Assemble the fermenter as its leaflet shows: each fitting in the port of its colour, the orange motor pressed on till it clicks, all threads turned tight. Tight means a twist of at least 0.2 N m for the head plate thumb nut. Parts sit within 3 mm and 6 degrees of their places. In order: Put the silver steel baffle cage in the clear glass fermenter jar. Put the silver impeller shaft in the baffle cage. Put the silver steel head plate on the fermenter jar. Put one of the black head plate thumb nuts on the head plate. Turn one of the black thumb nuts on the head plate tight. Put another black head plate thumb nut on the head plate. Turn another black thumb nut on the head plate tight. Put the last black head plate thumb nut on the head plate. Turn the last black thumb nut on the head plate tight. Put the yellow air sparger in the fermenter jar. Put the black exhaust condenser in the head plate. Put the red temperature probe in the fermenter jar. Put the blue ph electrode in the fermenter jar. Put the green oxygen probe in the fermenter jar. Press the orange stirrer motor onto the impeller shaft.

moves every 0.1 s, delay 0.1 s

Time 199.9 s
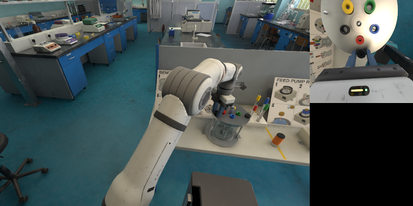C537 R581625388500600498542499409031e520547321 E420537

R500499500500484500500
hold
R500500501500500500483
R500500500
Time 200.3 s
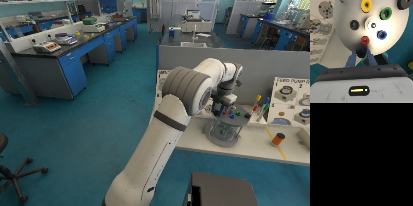C537 R581625388500600498555499416031e520547321 E420537

hold
hold
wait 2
R499500500500501500500
R499500500500518500500
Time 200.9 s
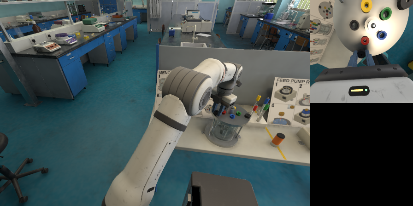C537 R581625388500600498555499416023e520546321 E420537

R500500500500540500500
R500500500500554500500
R500500500500557500500
R500500500500557500500
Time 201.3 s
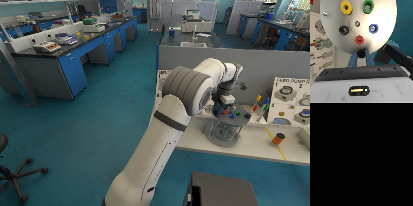C537 R581625388500600499500499400023e520546321 E420537

R500500500499557500500
R500500500499557500500
R500500500500557500500
R500500500499557500500
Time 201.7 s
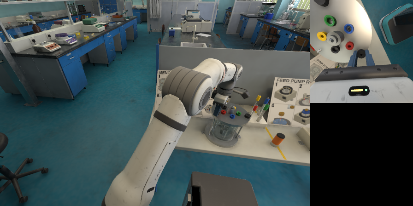C537 R581625388500600499427499432023e520546321 E420537

R500499500499557500500
R500499500499557500500
R500499500499557500500
R500499500499557500500
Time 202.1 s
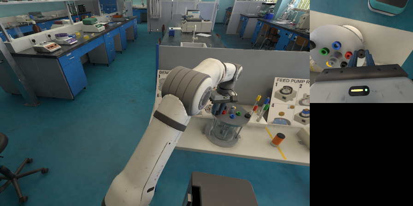C537 R581625388500600499400500508023e520546321 E420537

R500499500500556500500
R500499500500556500500
R500499500500557500500
R500499500500557500500
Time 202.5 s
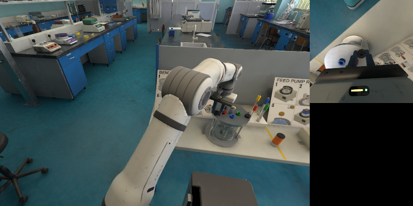C537 R581625388500600498437501578023e520546321 E420537

R500499500499557500500
R500499500499557500500
R500499500500557500500
R500499500500557500500
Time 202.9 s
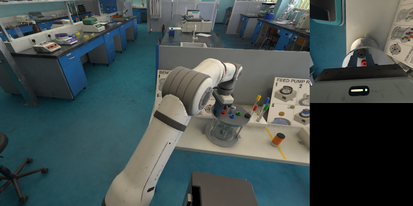C537 R581625388500600498515502599023e520547321 E420537

R500499500499557500500
R500499500499557500500
R500499500499557500500
R500499500499557500500
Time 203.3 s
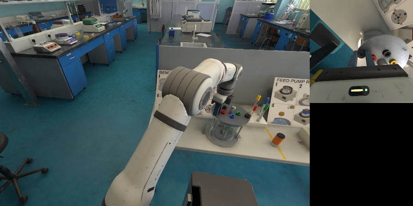C537 R581625388500600499582501557023e520547321 E420537

R500499500499557500500
R500499500499557500500
R500499500499555500500
R500499500499538500500
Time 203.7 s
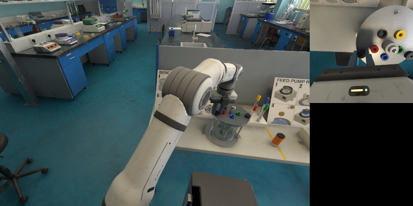C537 R581625388500600499598500478023e520546321 E420537

R499499500499517500500
hold
hold
hold
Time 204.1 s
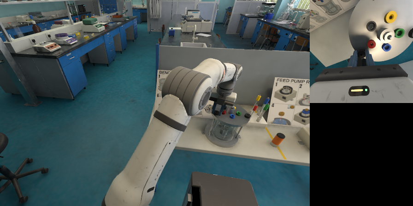C537 R581625388500600499589500455023e520546321 E420537

hold
R500499500500500500510
R500499500500500500508
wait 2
R499500500500491500500
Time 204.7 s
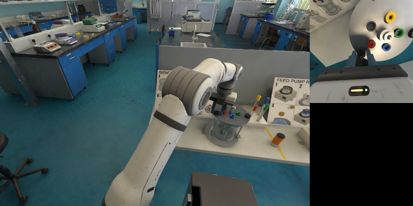C537 R581625388500600499589500455031e520546321 E420537

R499500500500470500500
R500500500500452500500
R500500500500444500500
R500500500500443500500
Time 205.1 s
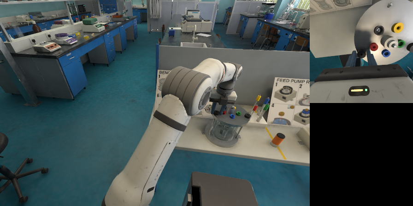C537 R581625388500600498600500501031e520546321 E420537

R500499500500442500500
R500500500500442500500
R500500500500443500500
R500500500500443500500
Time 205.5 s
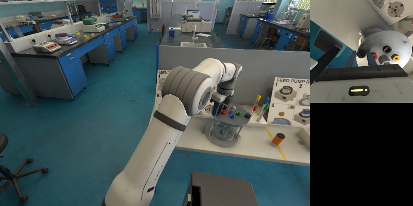C537 R581625388500600498566501575031e520546321 E420537

R500499500500443500500
R500500500500442500500
R500500500500442500500
R500500500500443500500
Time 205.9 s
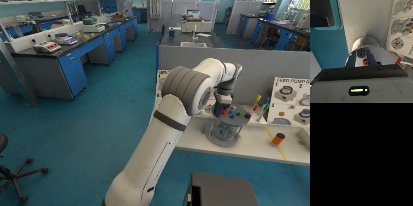C537 R581625388500600499489501599031e520546321 E420537

R499499500500443500500
R499499500500443500500
R500500500500443500500
R500500500500443500500
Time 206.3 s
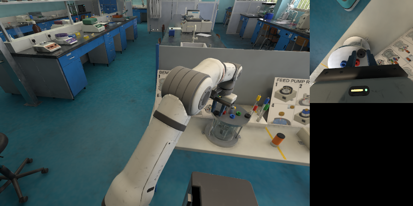C537 R581625388500600499420501559031e520546321 E420537

R500500500500442500500
R499499500500442500500
R500500500500443500500
R500500500500443500500
